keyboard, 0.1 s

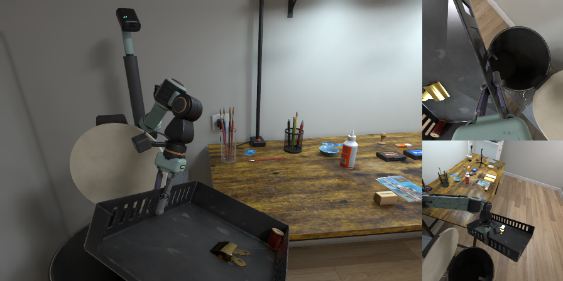R -119 285 393, -34 89 -31, -89 -19 42, 3. Camera 458, -2 36 93, 100 4 0

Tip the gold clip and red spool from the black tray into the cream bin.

> a3 r8 s9 k1 q4 j2 x3
